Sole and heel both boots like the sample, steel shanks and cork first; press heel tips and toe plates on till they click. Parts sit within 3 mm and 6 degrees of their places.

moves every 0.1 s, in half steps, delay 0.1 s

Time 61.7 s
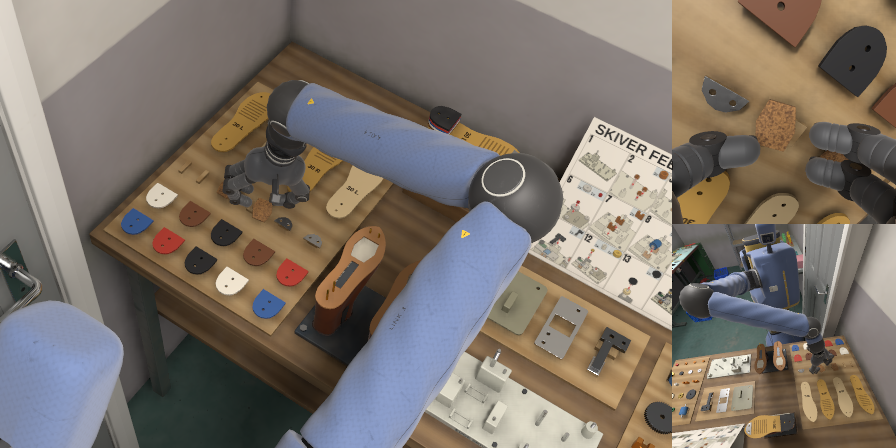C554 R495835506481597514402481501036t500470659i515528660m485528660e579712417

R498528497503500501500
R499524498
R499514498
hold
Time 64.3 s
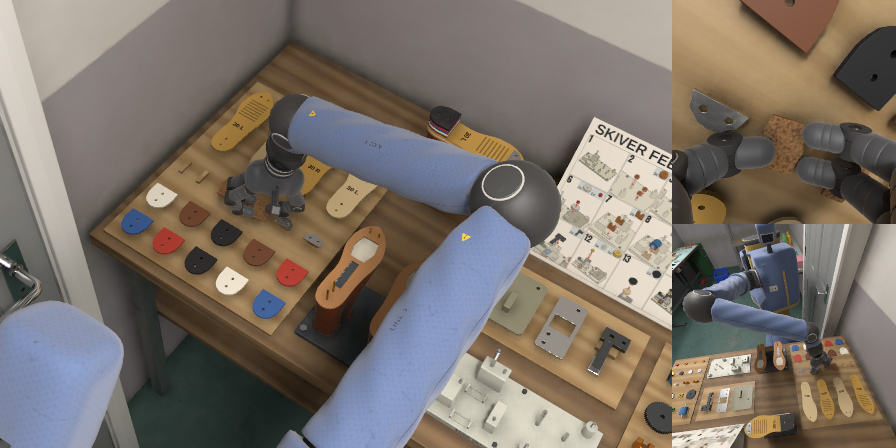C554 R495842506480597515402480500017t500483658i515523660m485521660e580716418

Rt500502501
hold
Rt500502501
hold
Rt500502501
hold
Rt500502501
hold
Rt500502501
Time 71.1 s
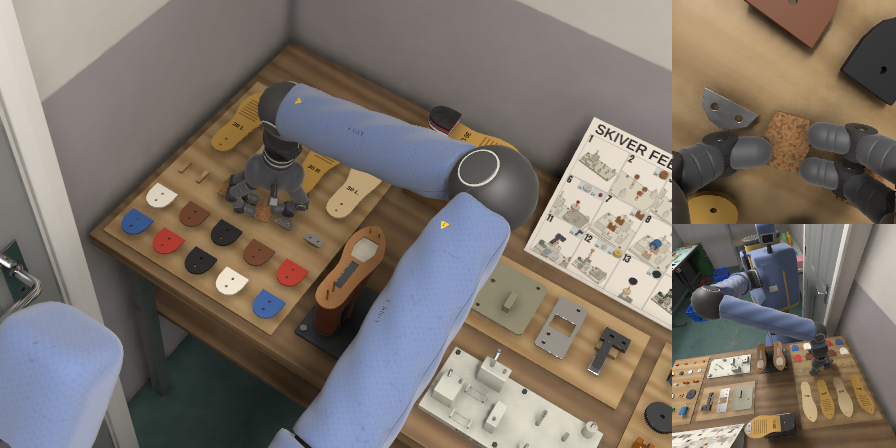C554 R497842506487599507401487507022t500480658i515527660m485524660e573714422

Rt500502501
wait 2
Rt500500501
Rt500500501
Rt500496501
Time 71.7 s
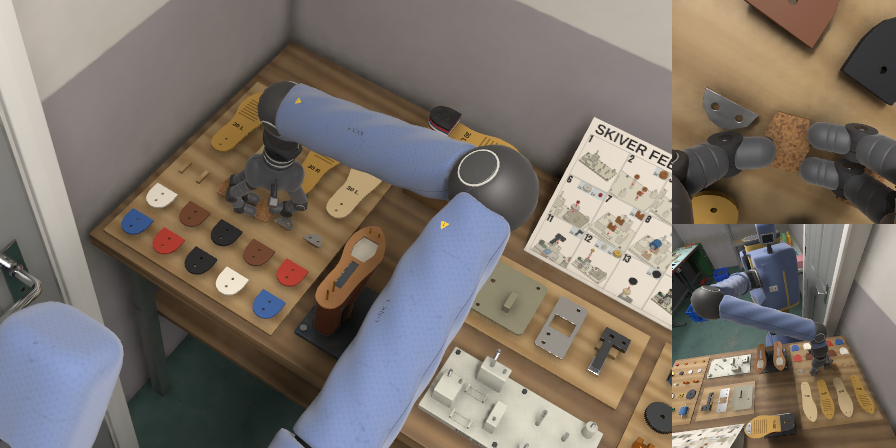C554 R497842506487599507401487507020t500482657i515527660m485524660e573714422

Rt500498500i500498500m500498499
Rt500499500m500497499
R497500499
R499496498
R499492498
R497490499i500499500
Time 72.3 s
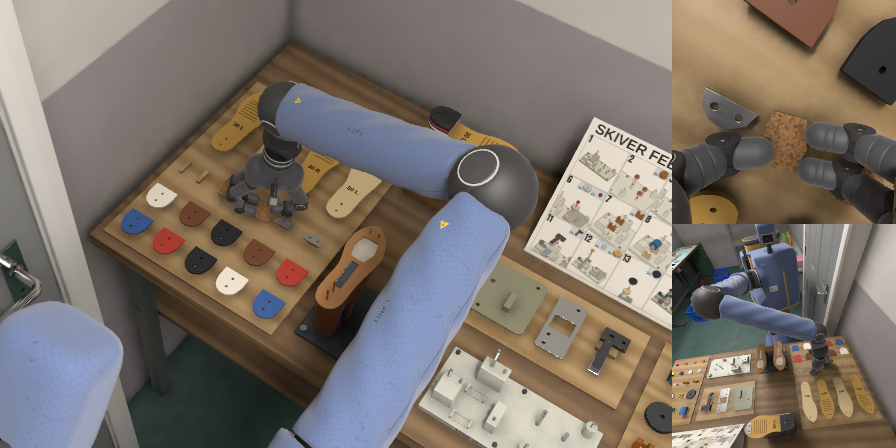C554 R497842506487599507401487507020t500481657i515525659m485521659e573714422

R496490498t500501500i500498500m500498500
Rt500500502i500498501m500498501
Rt500502502i500496501m500496501
Rt500502501i500496501m500496501
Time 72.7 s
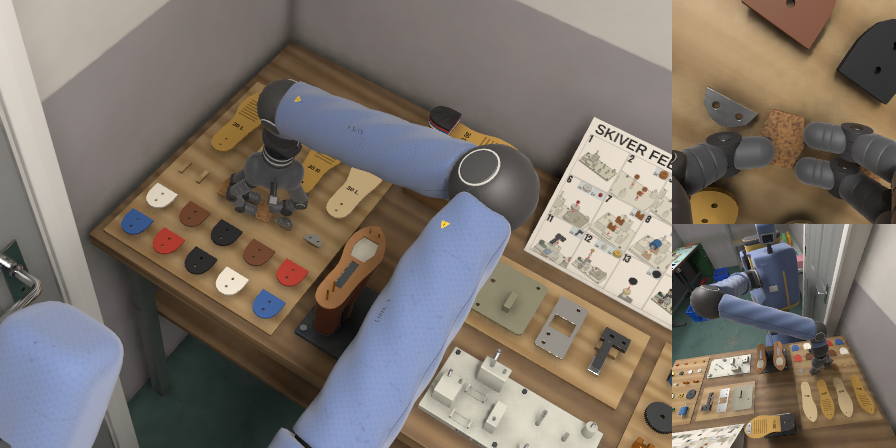C554 R497841506487599507401487507017t500481659i515523660m485519660e573713422

Rt500503500i500495500m500495500
Rt500503500i500495500m500495500
Rt500503500i500495500m500495500
Rt500503500i500495500m500495500
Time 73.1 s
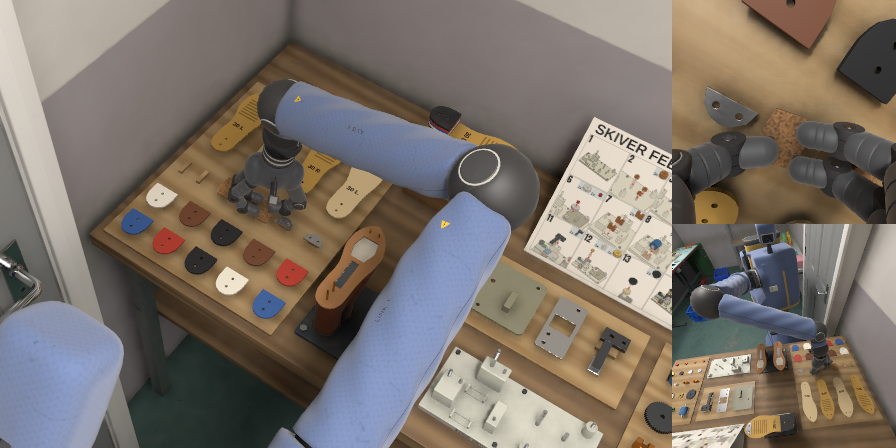C554 R497841506487599507401487507009t500485659i515518660m485514660e573713422

Rt500503500i500495500m500495500
Rt500504500i500495500m500495500
Rt500504500i500495500
Rt500504500i500495500
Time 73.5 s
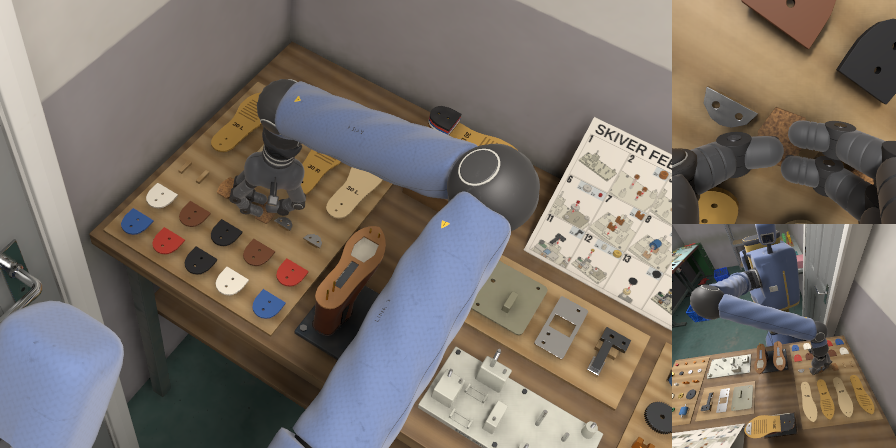C554 R497841506487599507401487507000t500489659i515512660m485508660e573713422

Rt500501499i500498499m500498499
Rt500503497i500497498m500497498
R499494498t500501498i500499499m500499499
R499486498t500492501i500508501m500509501
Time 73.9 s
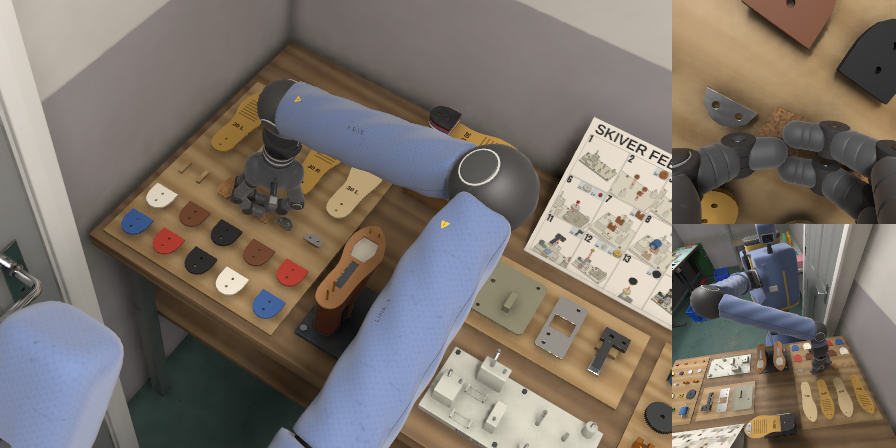C554 R497841506487599507401487507000t500492658i515508659m485506659e573713422

R496478500499504498500t500481503i500519501m500519501
R492470503499508498500t500478501i500521500m500523500
R485466507498514497500i500515500
R479466511495520496500m500509500
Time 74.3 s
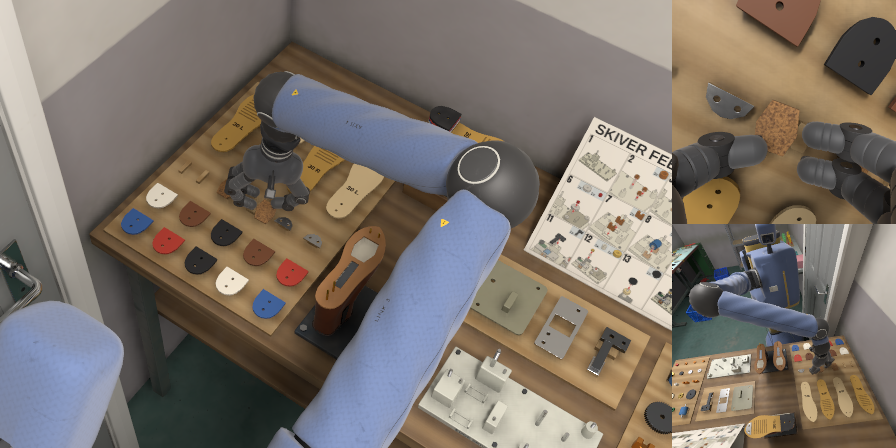C554 R496835507489599507402488513035t500470659i515528660m485527660e571710422

R470470516494526494500
R462478522493532493500e438494534
R455488526494534490500
R451498528495532492500
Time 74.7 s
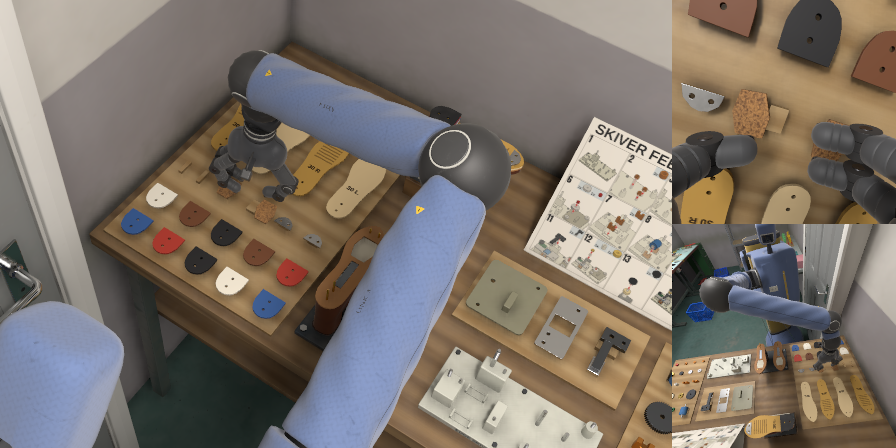C554 R488831512495600504407494535040t500468659i515530660m485530660e559709428

R453504527496528493500
R462506522494522494500
R468504517497516495500
R475502513499510498500
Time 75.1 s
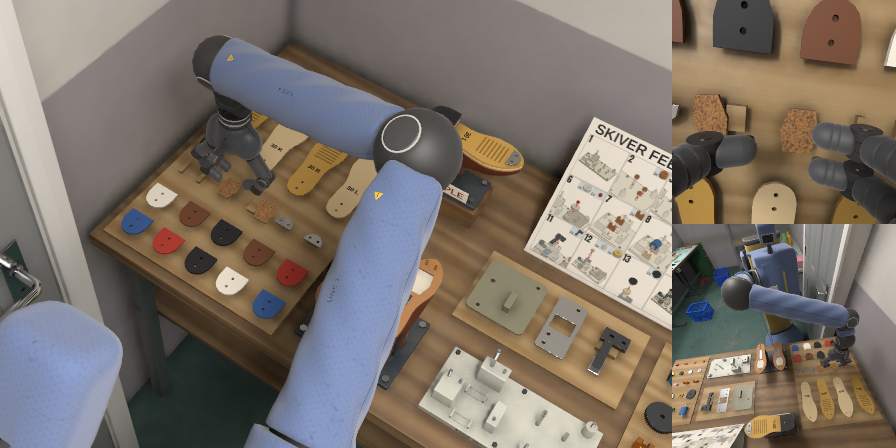C554 R481832517499600500414499550040t500468659i515530660m485530660e549711434

R484500508
hold
R497498499502500499500
hold
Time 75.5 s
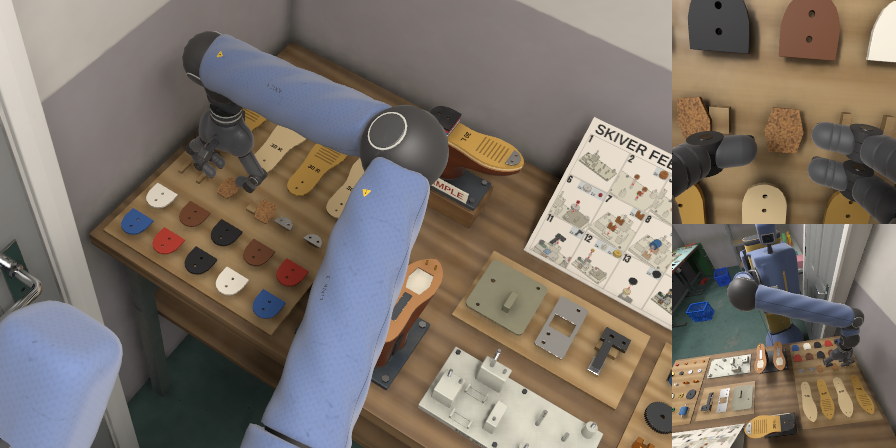C554 R478833518500600500415500553040t500468659i515530660m485530660e545713436

hold
R497504499
R499510498
R499520498497500499500e492514510
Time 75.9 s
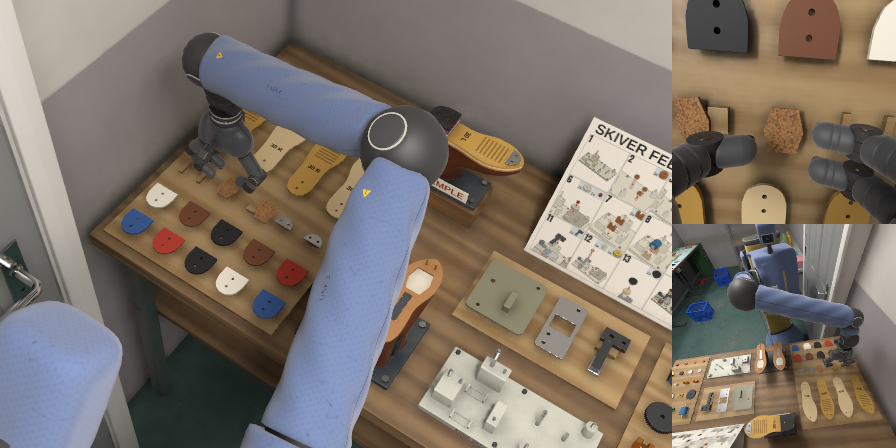C554 R478834518500600501415500553040t500468659i515530660m485530660e545713437

R500528500e490518511
R498528501
R500524500
R499514498
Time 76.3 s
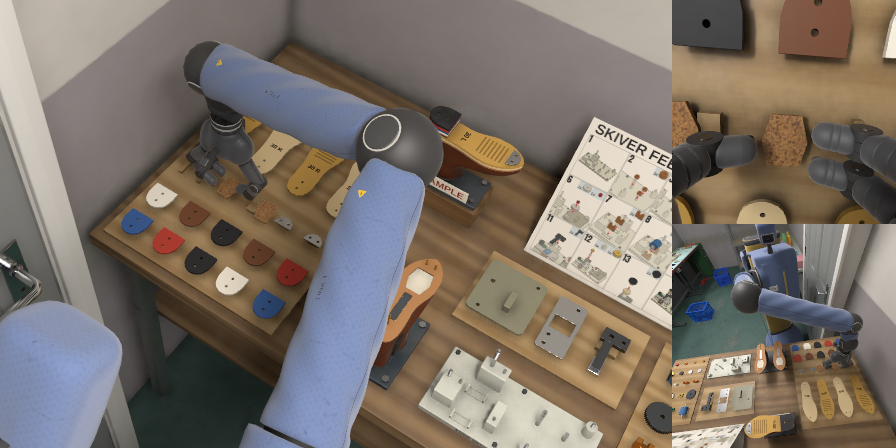C554 R478840519500600499415500553040t500468659i515530660m485530660e544716438

R498506497
hold
R497498499
hold
hold
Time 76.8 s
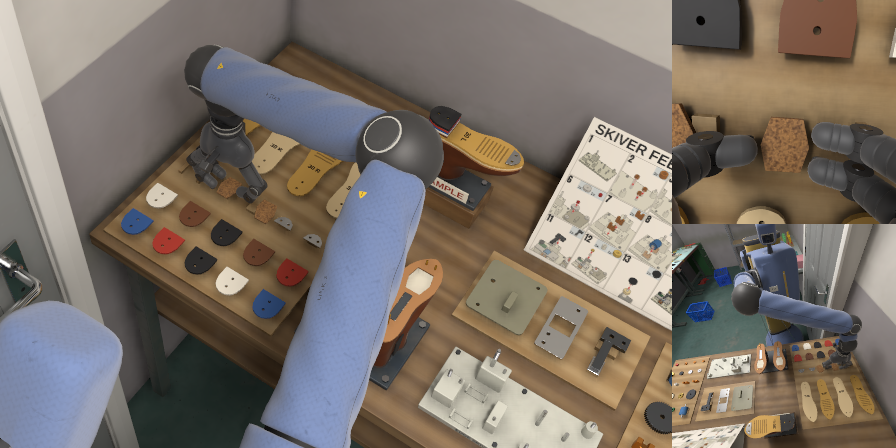C554 R478841519500600499415500553040t500468659i515530660m485530660e544717439

R499498498t500506500i500496500m500496500
Rt500507500i500495500m500495500
Ri500495500m500495500
Rt500503500i500495500m500495500
Rt500497500i500499500m500499500
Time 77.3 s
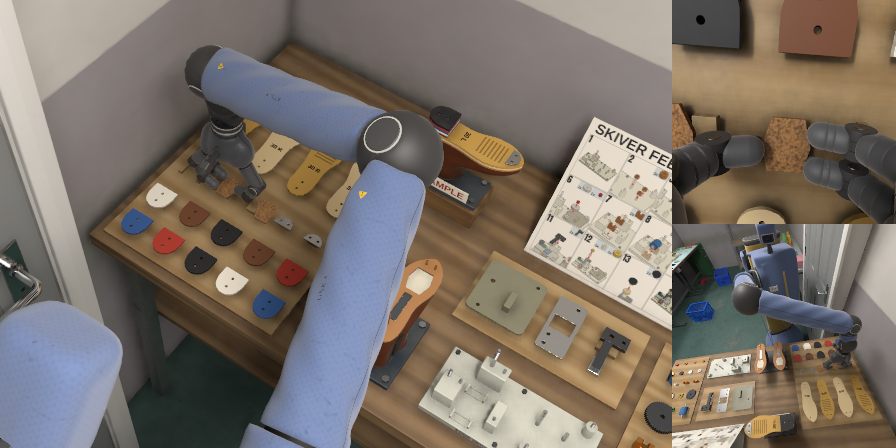C554 R478842518500600499415500553030t500474659i515526660m485526660e544717439

Rt500500498i500498499m500498499
Rt500503497i500497498m500497498
Rt500506497i500495498m500495498
Rt500506498
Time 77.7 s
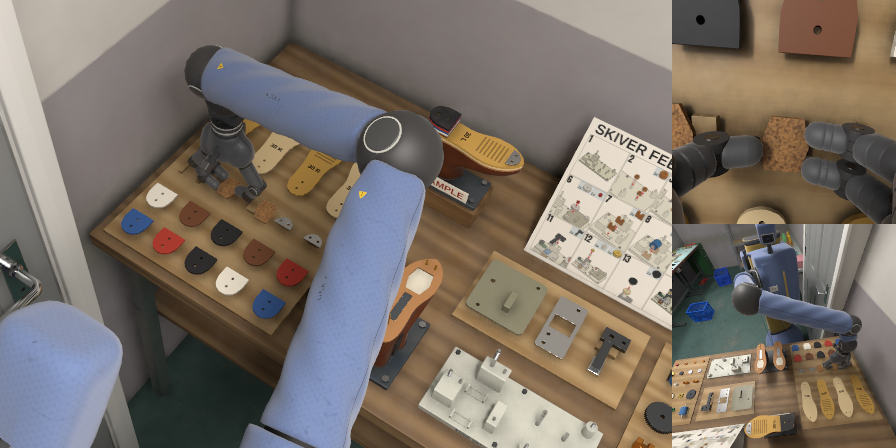C554 R478842518500600499415500553030t500472658i515525660m485525660e544717439

R499490498
R499478498
R501462497
R503448493
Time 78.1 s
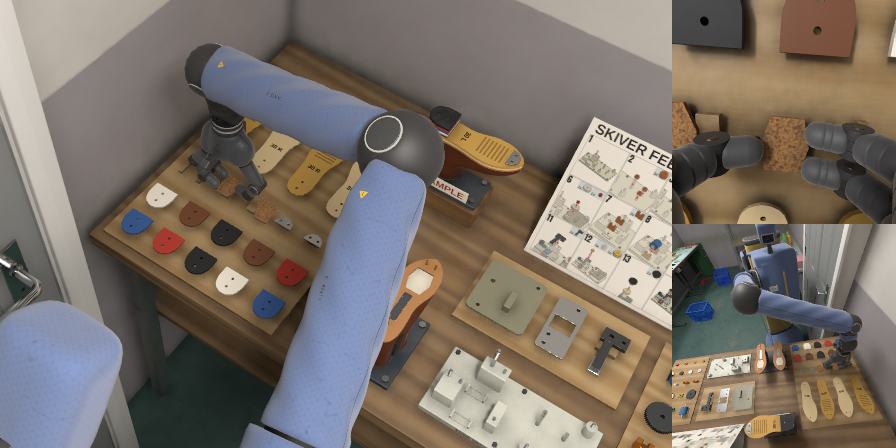C554 R478840518500600500415500553030t500473658i515525660m485525660e544716438

R514436484e513464480
R527430476e524456471
R542434465e541460463
R556442453e555464456
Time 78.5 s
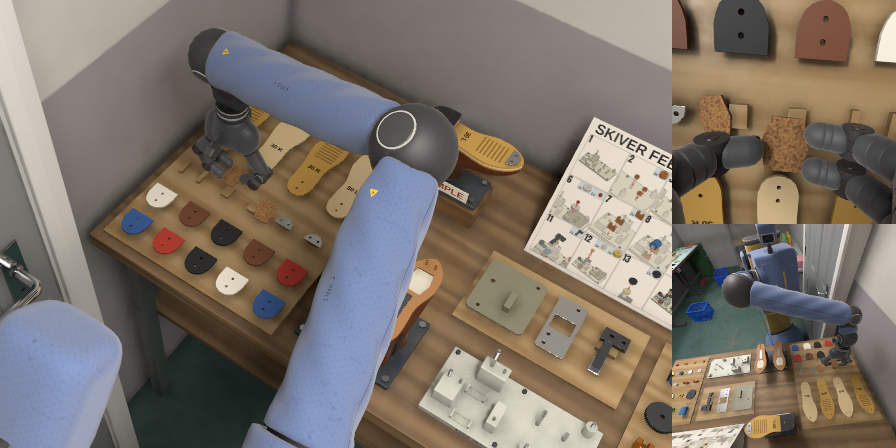C554 R483825515500600500415500553030t500473658i515525660m485525660e551706431

R568454443e568472451
R574464437e575478446
R581472433e579484441
R583474432e579486437
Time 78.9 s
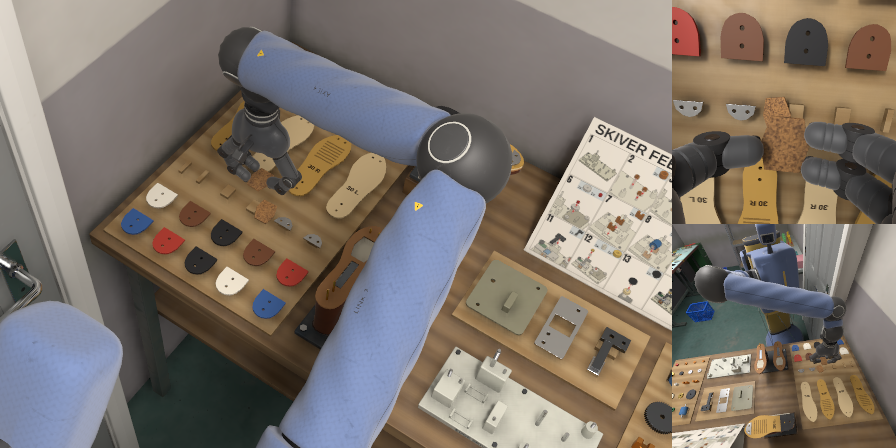C554 R499816502500600500415500553030t500473658i515525660m485525660e568699417

R583476432e575488435
R581476433e572490434
R581476433e568492432
R581476433499502498500e566492428
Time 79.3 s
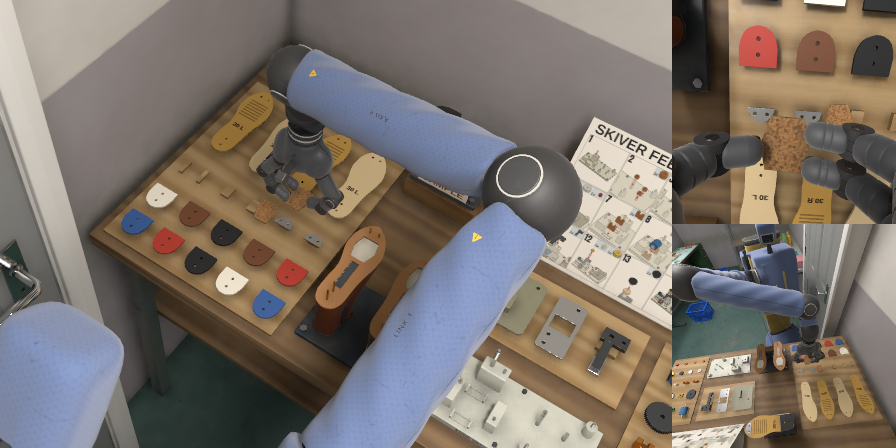C554 R516812489500600500415500553030t500473658i515525660m485525660e581697406

R583476432e564494425
R581476433e562496421
R581476433e559502421
R582478435e556504420
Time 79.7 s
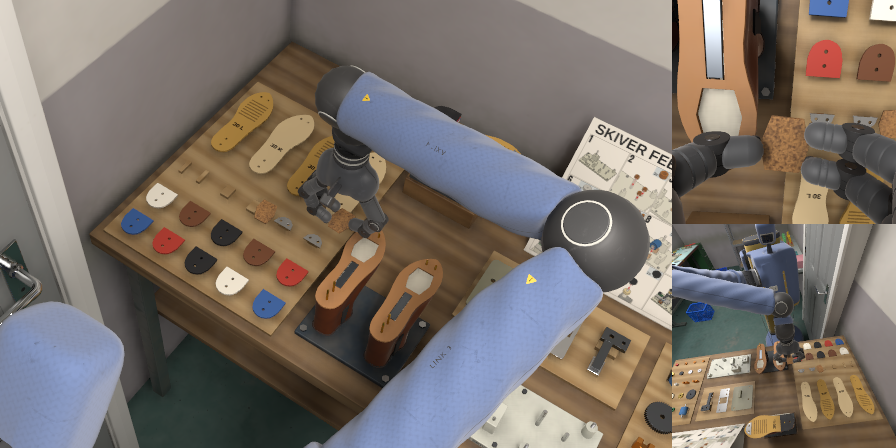C554 R535807475500600501416500554030t500473658i515525660m485525660e597695388

R583484432e554508420
R579490434e552514421
R573502440e547520431
R563512447e540524440
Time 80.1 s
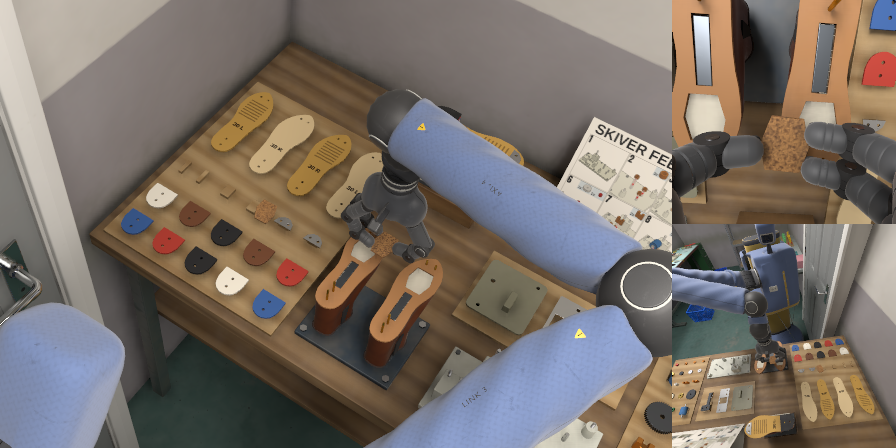C554 R553804460500600501416500554030t500473658i515525660m485525660e609696369

R549518458e531524455
R537520468
R522516482
R510512489
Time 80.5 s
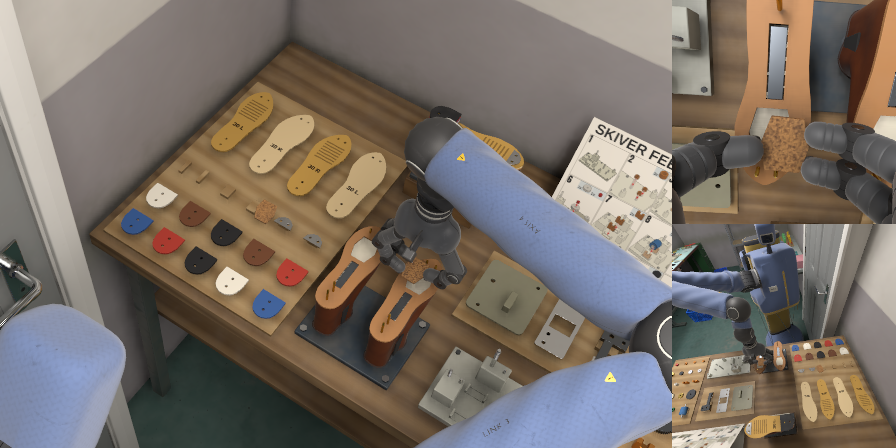C554 R566809450500600500416500554030t500473658i515525660m485525660e618702357

hold
hold
R499498498
R499498498
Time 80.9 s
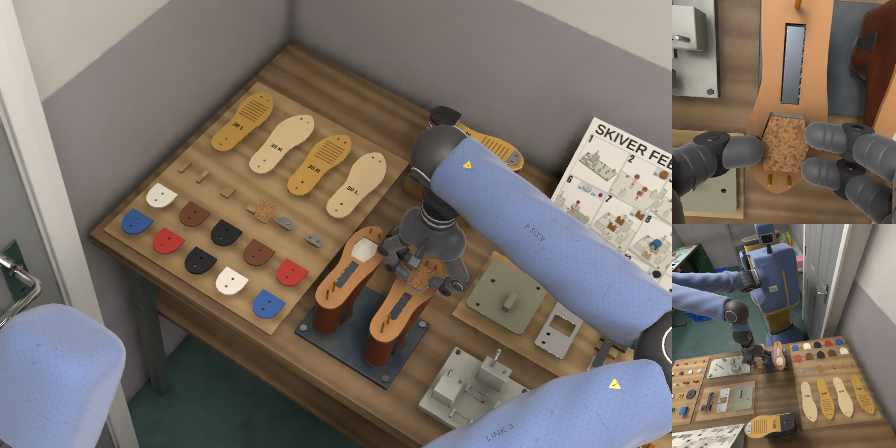C554 R567810449500600500416500554030t500473658i515525660m485525660e618702356

hold
R497498499500498500500
R497502499500496500500
R498504501500496500500
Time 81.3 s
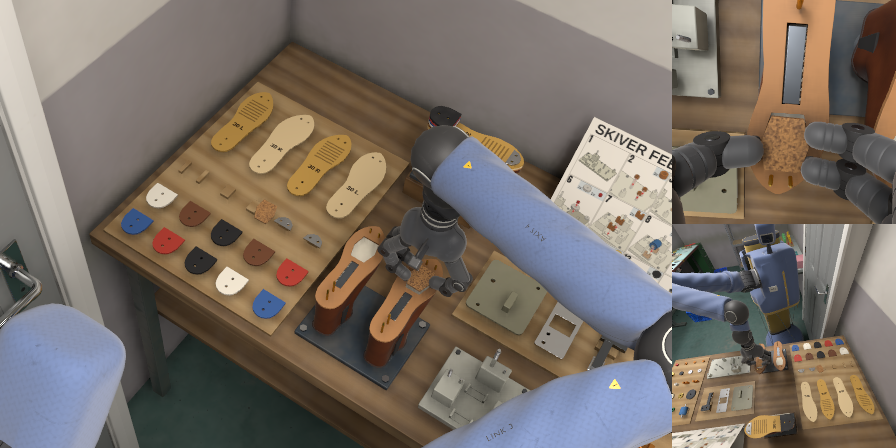C554 R567810449500600500415500553030t500473658i515525660m485525660e618703356

R498504501500496500500
R497504499
R497506499
R499504498
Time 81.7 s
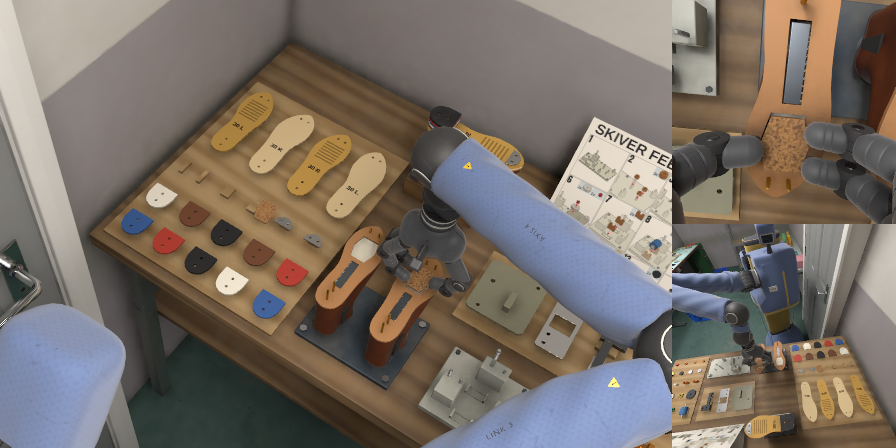C554 R567812450500600500414500551030t500473658i515525660m485525660e618704357

hold
hold
hold
R494496499
hold
